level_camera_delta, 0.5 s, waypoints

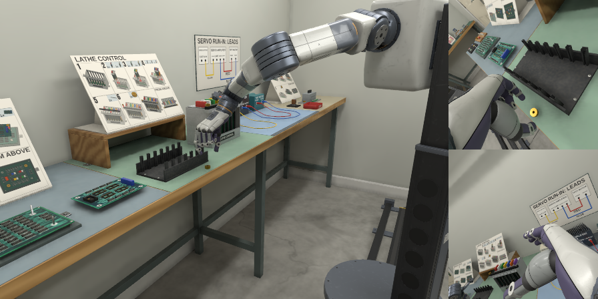R 505 -17 1576, -78 23 -58, -62 -32 72, 96, tips 15 -12 123, 21 106 124, 4 106 125, -13 107 122, -28 104 102. L -60 330 1070, 0 100 1, 85 -1 53, 30, tips 15 -16 125, 15 -78 126, 6 -44 75, -10 -40 66, -21 -39 60. Base. Camera 1216, 0 29 96, 100 1 0

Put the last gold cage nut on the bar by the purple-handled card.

R500500500t500500500 L496530490500488500501t500500500i499500500m500500500r500500500l500500500 B500500500
